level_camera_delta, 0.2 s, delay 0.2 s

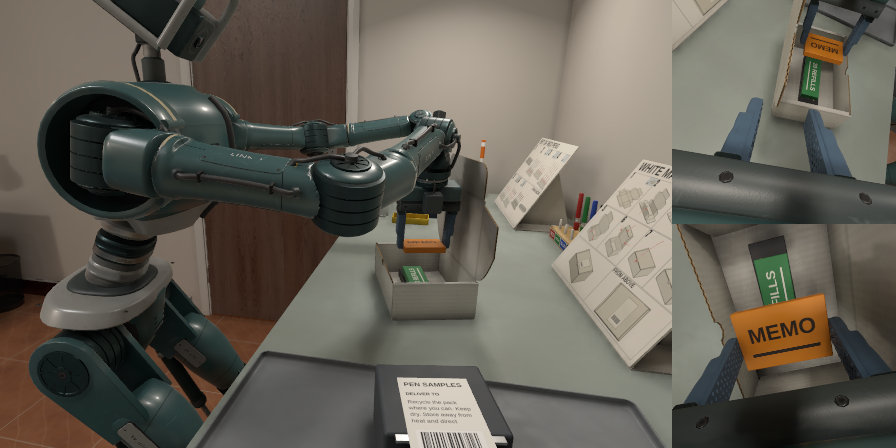R 173 249 777, -1 99 16, 100 0 3, 79. L 240 156 1009, 2 57 -82, -100 -2 -4, 40. Base. Camera 1165, 0 27 96, 100 -1 0

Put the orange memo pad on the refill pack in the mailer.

R501504511501500500494 L500500500 B500500500
